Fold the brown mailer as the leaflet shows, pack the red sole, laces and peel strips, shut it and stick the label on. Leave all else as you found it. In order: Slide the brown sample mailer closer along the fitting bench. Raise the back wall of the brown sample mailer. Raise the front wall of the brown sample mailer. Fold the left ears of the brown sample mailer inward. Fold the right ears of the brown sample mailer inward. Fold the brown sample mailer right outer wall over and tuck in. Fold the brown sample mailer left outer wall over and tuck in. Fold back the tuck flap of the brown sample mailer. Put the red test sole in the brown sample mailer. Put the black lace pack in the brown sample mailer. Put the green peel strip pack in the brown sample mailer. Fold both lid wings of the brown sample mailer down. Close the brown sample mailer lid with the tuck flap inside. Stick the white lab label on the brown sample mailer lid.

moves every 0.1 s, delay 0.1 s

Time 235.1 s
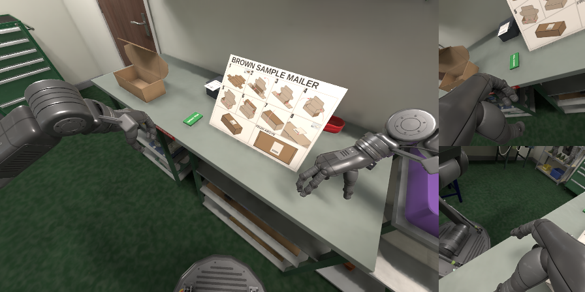C549 R570606299496595469401500512096t515488623i523602626m506606626r490540566l479539560e636562249 L446590331501600503474503403035t515478625i524428626m507428625r490460566l479461560e376575270 E503545

B498480510
B499484508
B499488506
B499492504
hold
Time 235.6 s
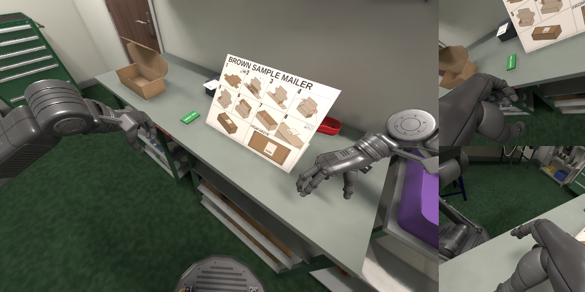C550 R570606299496595469401500512096t515488623i523602626m506606626r490540566l479539560e635562248 L446590331501600503474503403035t515478625i524428626m507428625r490460566l479461560e375575271 E503545

hold
hold
hold
hold
hold
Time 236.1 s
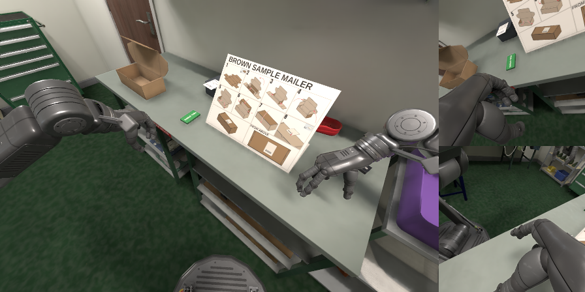C550 R570606299496595469401500512096t515488623i523602626m506606626r490540566l479539560e636562248 L446590331501600503474503403035t515478625i524428626m507428625r490460566l479461560e376575271 E503545

R517499510500508500500t500501501i500502500
R533498521500515500500t500506502i500499500m500498500r500500499l500501499
R543498529500520500500t500502501i500502500m500499500r499500500l500501500
R544498530500520500500
R543499531500521500500r500500501l500500501
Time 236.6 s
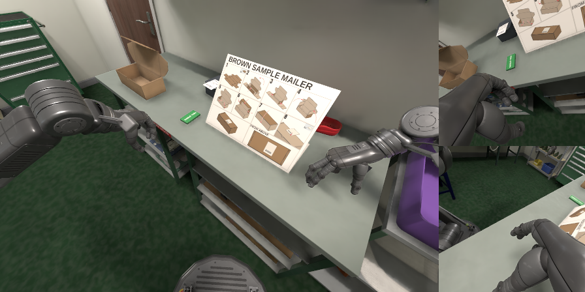C549 R582605307490595470405500531096t515491624i523603625m506605626r490540566l479539559e636561245 L446590331501600503474503403035t515478625i524428626m507428625r490460566l479461560e376575271 E503545

R542499531500520500500t500499500
R541499531500520499500
R540498531501520499500
R540498532501521499500
R540498532501520499500
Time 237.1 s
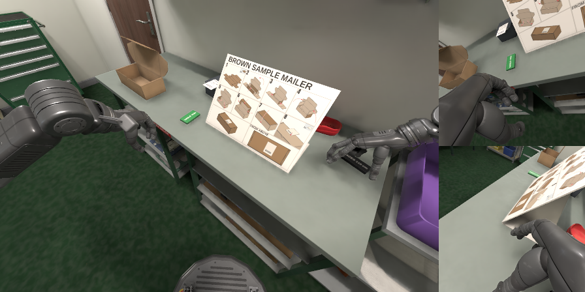C550 R602605323481595475421500562096t515489624i523602625m506605626r490540566l479539560e636561246 L446590331501600503474503403035t515478625i524428626m507428625r490460566l479461560e375575271 E503545

R540499532500520500500
R539499532500520500500e496499517
R538499533500521499500
R537498535501520499500
R534499537501520499500
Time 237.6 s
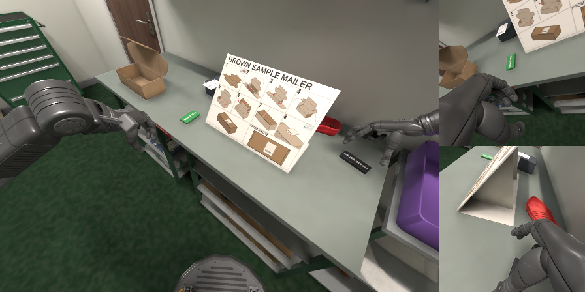C550 R621605339474595483447500585096t515490624i523602625m506605626r490540566l479539560e633561254 L446590331501600503474503403035t515478625i524428626m507428625r490460566l479461560e375575271 E503545

R529499541500520499500
R521500544500521499500
R513501548500521499500
R501502548501521499500
R488502547501520499500
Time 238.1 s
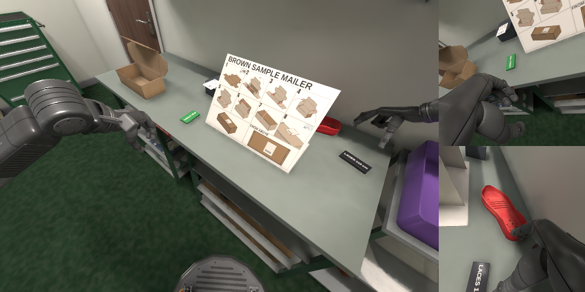C550 R632606360469595493479501598096t515490624i523602625m506605626r490540566l479539560e625562271 L446590331501600503474503403035t515478625i524428626m507428625r490460566l479461560e375575271 E503545

R476502543501520499500
R468502540501521499500e491498515
R463503537501520499500e491496513
R461503535501520500500
R461503535500520500500
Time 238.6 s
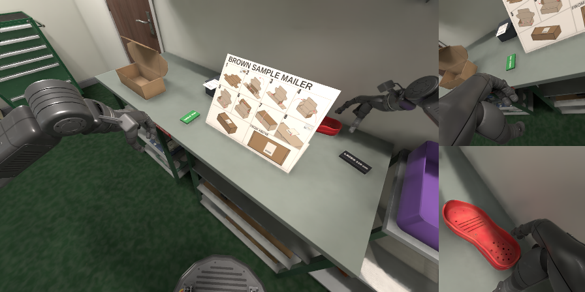C550 R620608381470595504512500599096t515490624i523602625m506605626r490540566l479539560e619562279 L446590331501600503474503403035t515478625i524428626m507428625r490460566l479461560e375575271 E503545

R464503533500519500500
R476500522501513500500
hold
R499498500
hold
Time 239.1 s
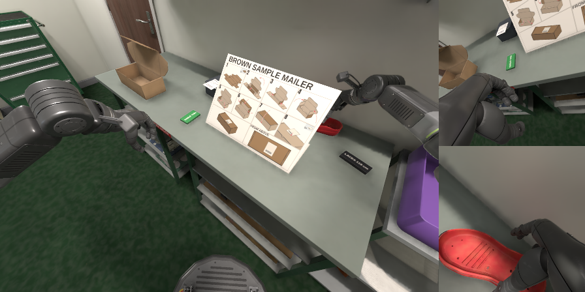C550 R609609392471595510533500594096t515490624i523602625m506605626r490540566l479539560e615561285 L446590331501600503474503403035t515478625i524428626m507428625r490460566l479461560e376575270 E503545

R500499499
R499506500500501500500
R498517502500503500500
R497527503
R498531502
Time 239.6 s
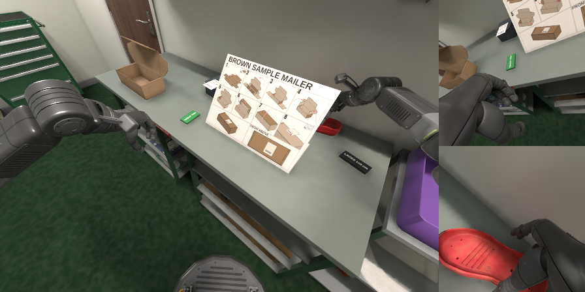C550 R608613393471595511536500593096t515490624i523602625m506605626r490540566l479539560e613564286 L446590331501600503474503403035t515478625i524428626m507428625r490460566l479461560e376575271 E503545

R500527500
R501521499
R500512499
hold
hold
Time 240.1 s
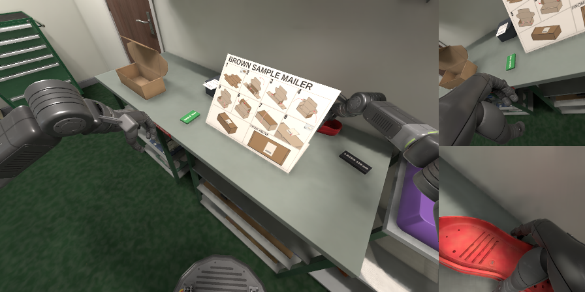C550 R608624393471595511536500593096t515490624i523602625m506605626r490540566l479539560e611568287 L446590331501600503474503403035t515478625i524428626m507428625r490460566l479461560e375575271 E503545

hold
Rt500504501i500499500m500498500
Rt500506501i500497500m500496500
Rt500506501m500496500
Rt500503501i501505499m500496500
Rt500499501m500496500
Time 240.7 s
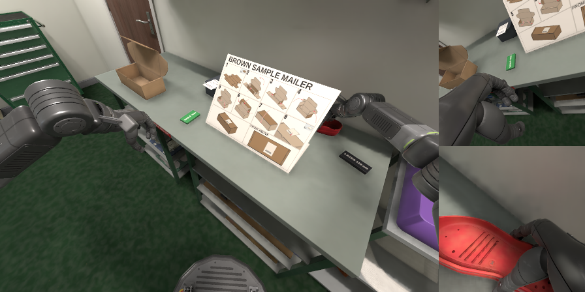C550 R608624393471595511536500593092t515492624i523598627m506601626r490540566l479539560e611568287 L446590331501600503474503403035t515478625i524428626m507428625r490460566l479461560e376575271 E503545

Rm500496499
Rm500496500
Rm500495500
Rm500495500
Rm500495500
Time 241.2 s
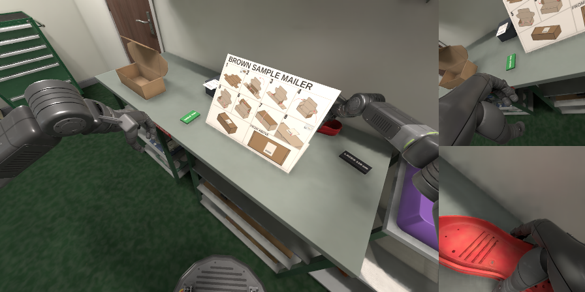C550 R608624393471595511536500593092t515492624i524602626m506594625r490540566l479539560e611568287 L446590331501600503474503403035t515478625i524428626m507428625r490460566l479461560e376575271 E503545

Rm500495500
Rt500511502i500497501r500500499l500500499
Rt501523503i499491502m500491499r500500497l500500497
Rt501532503i499486503m500487499l501500497
Rt501525501m500486498r500500497
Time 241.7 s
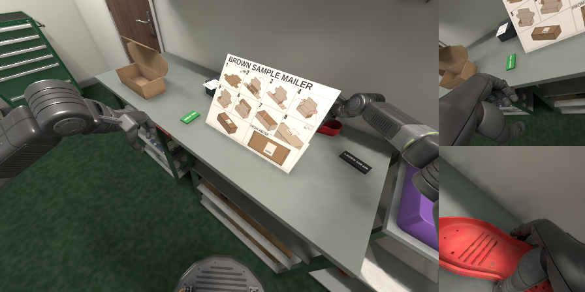C550 R608624393471595511536500593076t515503626i523595627m506591625r490540564l479539558e611568287 L446590331501600503474503403035t515478625i524428626m507428625r490460566l479461560e376575271 E503545

Rt500523500i500491502m500482498r500500497l501501498
Rt500520499i500490501r500500497l501500498
Rr500500497l500500498
Rt500520500m500486498r500500497l500500498
Rt500522500i500495500m500489498l500500498
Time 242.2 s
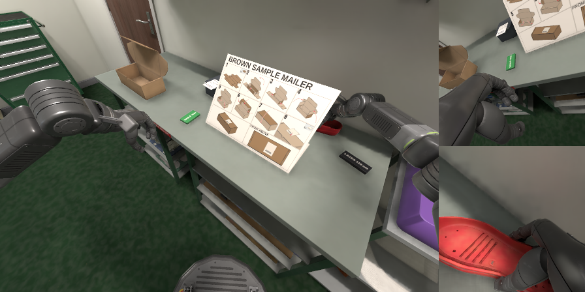C550 R608624393471595511536500593068t515504626i523590628m506584625r490540560l479540554e611568287 L446590331501600503474503403035t515478625i524428626m507428625r490460566l479461560e375575271 E503545

Rt501524498i500495499m500489498r500501497l500501498
hold
hold
Rt501521498i500494499m499484497r499501499l500501498
Rt500521497i500492499m499482496
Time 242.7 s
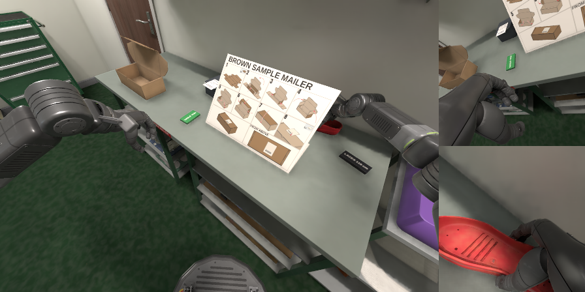C550 R608624393471595511536500593062t515510626i523588627m506585625r490541557l479541552e611568287 L446590331501600503474503403035t515478625i524428626m507428625r490460566l479461560e375575271 E503545

hold
Rt500522497r500501499
Rt500525496i500492499m500482497
hold
Rt501526495i500491499m500481496r500501499
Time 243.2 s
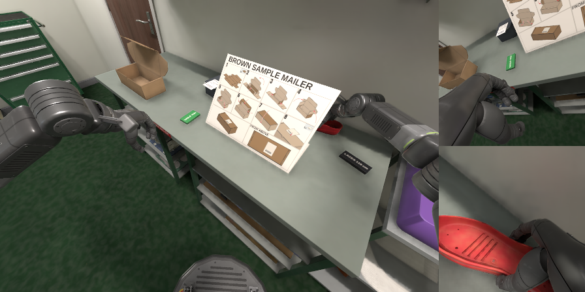C550 R608624393471595511536500593059t515510625i523585626m506582625r490542556l478541551e611568287 L446590331501600503474503403035t515478625i524428626m507428625r490460566l479461560e375575271 E503545

hold
R499493499
R499487499
R500478499
R500471499e504484499
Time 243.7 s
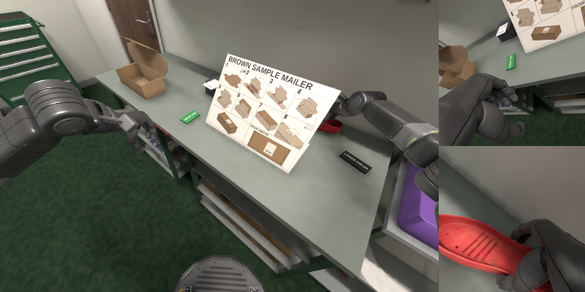C550 R608621393471595511536500593056t515511625i523584626m506581625r490543556l478541551e612567286 L446590331501600503474503403035t515478625i524428626m507428625r490460566l479461560e375575271 E503545

R500466499
R499468498
R500478498
hold
hold
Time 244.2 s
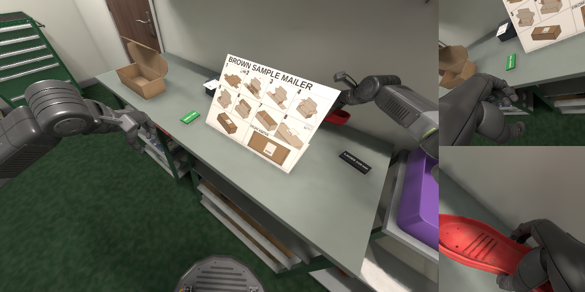C550 R608609393471595511536500593056t515512625i523584626m506581625r490543556l478541551e613561286 L446590331501600503474503403035t515478625i524428626m507428625r490460566l479461560e375575271 E503545

hold
hold
R503483496
R506467492
R509456490
R509457490
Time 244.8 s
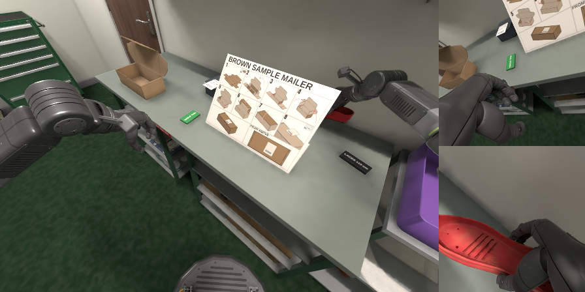C550 R610600391471595511536500593056t515512625i523584626m506581625r490543556l478541551e616557284 L446590331501600503474503403035t515478625i524428626m507428625r490460566l479461560e375575270 E503545

R509458491
R509460491
R506473493
R502487496
hold
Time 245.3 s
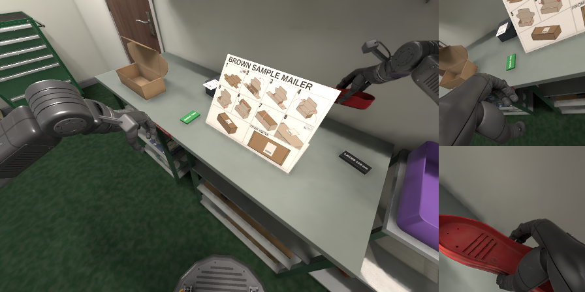C550 R614586388471595511536500593056t515512625i523584626m506581625r490543556l478541551e618552282 L446590331501600503474503403035t515478625i524428626m507428625r490460566l479461560e375575271 E503545

hold
hold
B500500494
B499500485
B498499473
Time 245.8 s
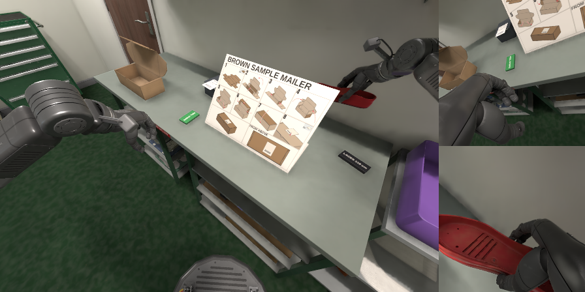C550 R613586388471595511536500593056t515512625i523584626m506581625r490543556l478541551e618552282 L446590331501600503474503403035t515478625i524428626m507428625r490460566l479461560e376575270 E503545

B498499463
Rt500524496 B498498453
B497498444
B497498436
B497498430
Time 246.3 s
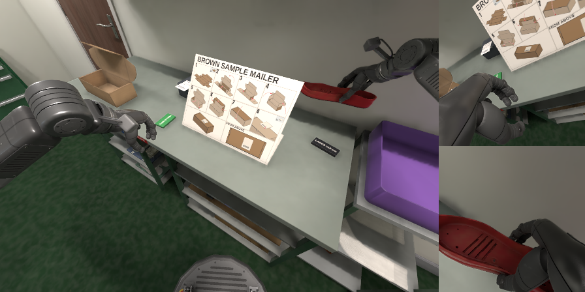C550 R614586388471595511536500593056t515512624i523584626m506581625r490543556l478541551e618552282 L446590331501600503474503403035t515478625i524428626m507428625r490460566l479461560e375575270 E503545

B496498425
B496498421
B496498420
B496497419
B496497420
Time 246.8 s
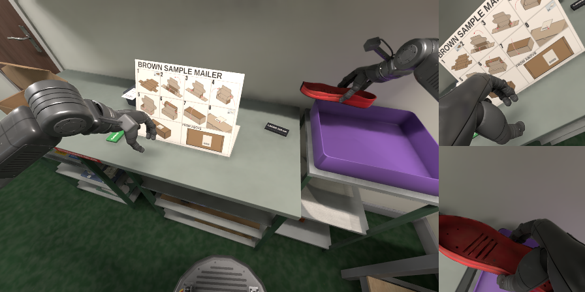C550 R614586388471595511536500593056t515512624i523584626m506581625r490543556l478541551e618552282 L446590331501600503474503403035t515478625i524428626m507428625r490460566l479461560e376575271 E503545

B496498424
B496498429
B496498434
B497498441
B498499450
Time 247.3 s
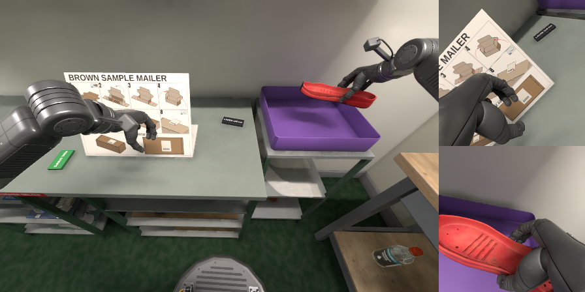C550 R613586388471595511536500593056t515512624i523583626m506581625r490543556l478541551e618552282 L446590331501600503474503403035t515478625i524428626m507428625r490460566l479461560e375575271 E503545

B498499461
B499499471
B499499482
B500500492
hold
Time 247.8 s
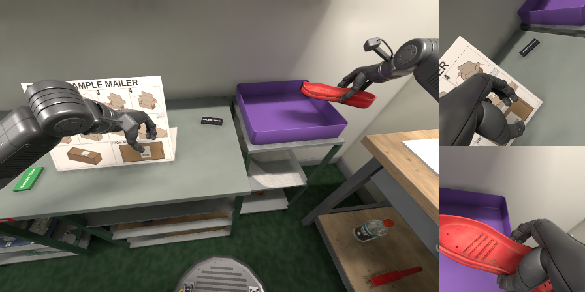C550 R613586388471595511536500593056t515512624i523583626m506581625r490543556l478541551e617552282 L446590331501600503474503403035t515478625i524428626m507428625r490460566l479461560e375575271 E503545

hold
hold
hold
hold
R487498485500498500500 L519501506500499500500t500505500i500495500m500495500
R474498471500496500500 L538503513500498500500t500511500i500490500m500490500
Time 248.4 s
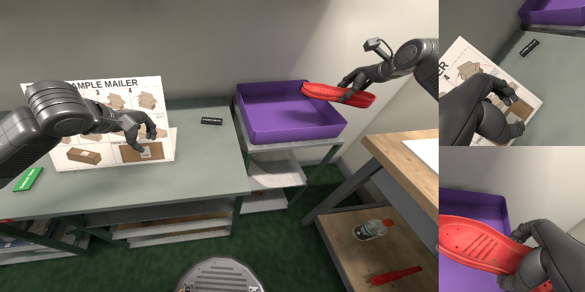C550 R613586388471595511536500593056t515512624i523584626m506581625r490543556l478541551e619552281 L446590331501600503475503403035t515478625i524428626m507428625r490460566l479461560e377576273 E503545

R466500461500494500500 L552504517499498500500t500511500i500490500m500490500
R466500460500494500500 L551503518500498501500m500493500
R465499460500494501500 L549505522500498500500
R464497461500494501500 L545507526500497500500
R464498461499494501500 L539510532
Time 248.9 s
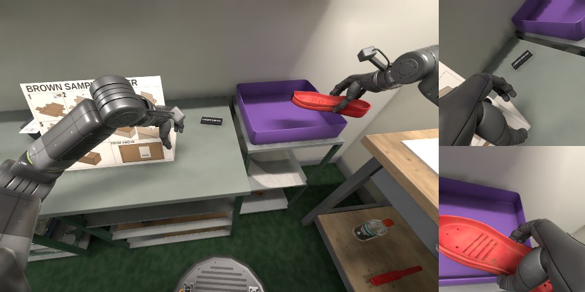C550 R597586370470595509527499596056t515512624i523583626m506581625r490543556l478541551e628553266 L469593341501600502478502403057t515489625i524417626m507417625r490460566l479461560e399582294 E503545

R464498461499494500500e510497480 L532513538500498500500
R464499461499494500500e509496480 L523516543500498500500
R464498461500494500500 L516517546500497500500
R464498461500494501500 L512517549
R464499461500494501500 L510519549500497500500
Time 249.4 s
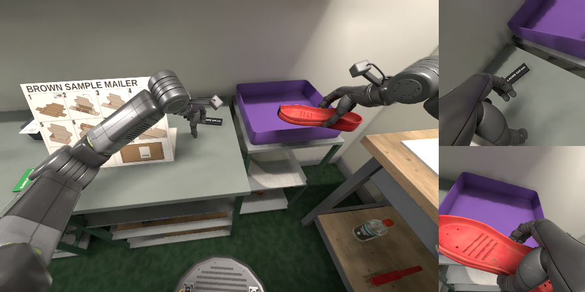C549 R581586352470595506518499598056t515512624i523583626m506581625r490543556l478541551e632553257 L483601361500600500482500402057t515489625i524417626m507417625r490460566l479461560e415584303 E503545

R464499462499494500500 L509519550
R464499462499495500500 L508519550501497500500
R464499461499495500500 L507519550501497499500
R467498463500495500500 L506519550
R478498475500496500500 L506519550501498500500
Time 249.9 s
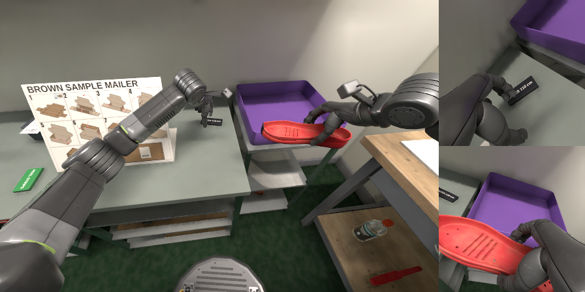C549 R564587334470595503510500600056t515512624i523583626m506581625r490543556l478541551e634553253 L488610385500600499486499401057t515489625i524417626m507417625r490460566l479461560e430582309 E503545

L506518547501498500500
L504512531
L500504514
hold
hold
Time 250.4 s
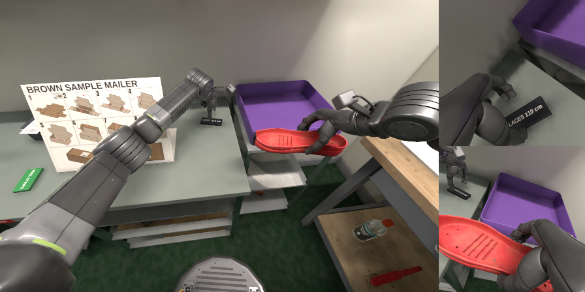C550 R560587329469595502507500600056t515512624i523583626m506581625r490543556l478541551e633553253 L490616400499600499488499401057t515489625i524417626m507417625r490460566l479461560e442577311 E503545

Rt502524496
hold
L499501499
L499508499500499500500
L499517499e500505500
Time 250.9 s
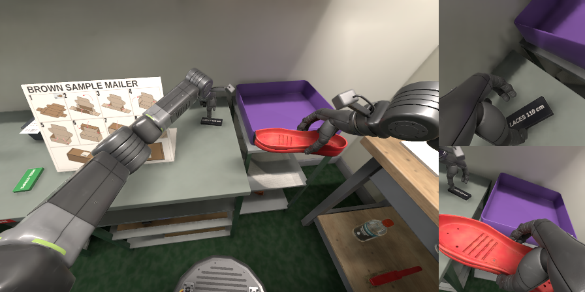C549 R560587329469595502507500600056t515512625i523583626m506581625r490543556l478541551e634553253 L490617401500600500488500401057t515489625i524417626m507417625r490460566l479461560e442578311 E503545

Re500498500 L499522499500499500500e501507499
L498522499500499500500
L499518499
L499513499
L499507499
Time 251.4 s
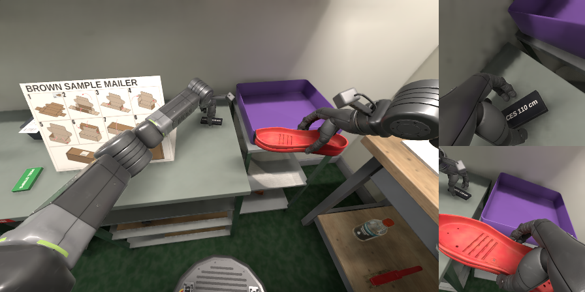C550 R560586329469595502507500600056t515512625i523584626m506581625r490543556l478541551e634552253 L490626400500600500490500401057t515489625i524417626m507417625r490460566l479461560e443581310 E503545

hold
Li500499500
hold
hold
Lt500495500i500505500m500505500
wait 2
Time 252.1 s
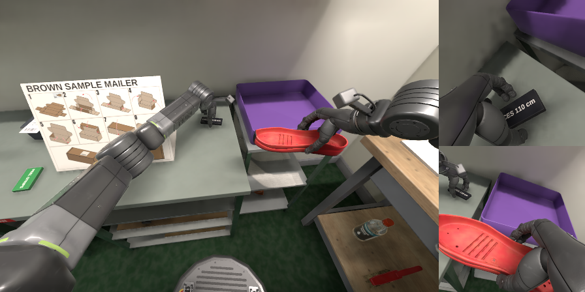C550 R560586329469595502507500600056t515512625i523584626m506581625r490543556l478541551e634552253 L490627401500600500490500401053t515488625i524420626m506420625r490460566l479461560e443581310 E503545

Lt500495500i500505500m500505500
Rt500524496 Li500505500m500505500
Lt500496500i500505500m500505500
Lt500495500i500506500m500505500
Li500506500m500505500
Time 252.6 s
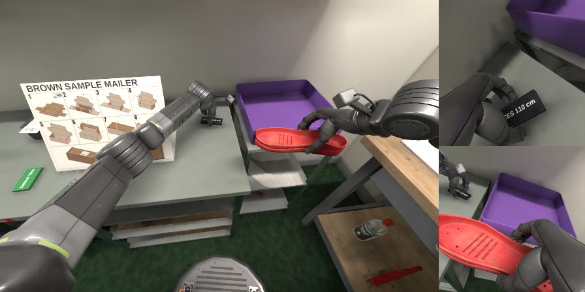C550 R560586329469595502507500600056t515512625i523583626m506581625r490543556l478541551e634552253 L490627401500600500490500401044t515485625i524424626m506427625r490460566l479461560e443581310 E503545

Lt500495500i500506500m500505500
Lt500495500i500506500m500505500
Lt500499500i500507500m499500500
Li499507500m500499500
Li499507500
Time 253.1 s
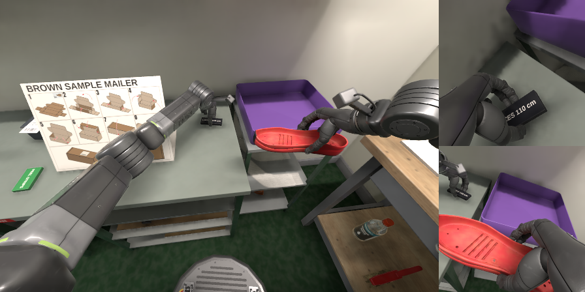C550 R560586329469595502507500600056t515512625i523583626m506581625r490543556l478541551e634552253 L490627401500600500490500401038t515483625i524430626m506430626r490460566l479461560e443581310 E503545

Lt500494499i499504499m500503499
Lt500489498i499505498m500505498r500500498l500500499
Lt501485497i499507497m500507498r500500497l501500497
hold
Lt501487498r500500497
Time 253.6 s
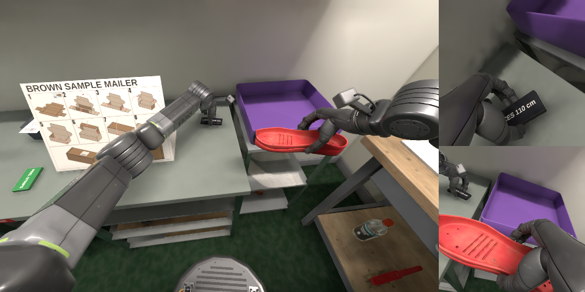C550 R560586329469595502507500600056t515512625i523583626m506581625r490543556l478541551e634552253 L490627401500600501489501401035t515482624i524431625m506431625r490460564l479461558e443581310 E503545

Lr500500497l501500498
Ll500500498
L498502498r500500497l500500498
Ll500500498
Lr500499497l500499498
hold
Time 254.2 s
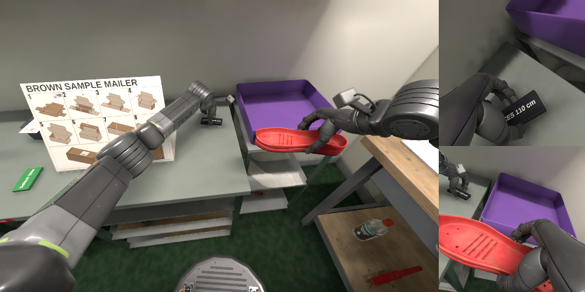C550 R560586329469595502507500600056t515512625i523583626m506581625r490543556l478541551e634552253 L490627401500600500490500401035t515481624i524432625m507431625r491459558l479460553e443581310 E503545

L498500498
L498495498r499499498l500499498
L498487499
L498478499
L499474499
L499473499r500498499l500499500
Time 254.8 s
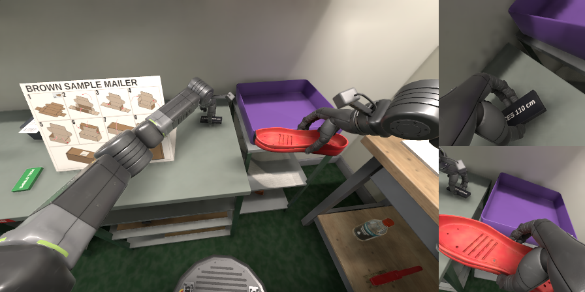C550 R560586329469595502507500600056t515512625i523583626m506581625r490543556l478541551e634552253 L490622400500600500490500401035t515481624i524432625m507431625r490458556l478459551e442578311 E503545

L499478499
L499487499
hold
hold
hold
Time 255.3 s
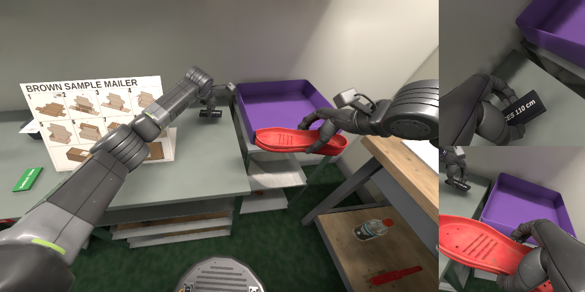C550 R560586329469595502507500600056t515512625i523583626m506581625r490543556l478541551e634552253 L490615400500600500490500401035t515481624i524432625m507431625r490457556l478458551e442576311 E503545

L498493478
L497488457
L494485443500499500500e457517489
L494484443
L494485443
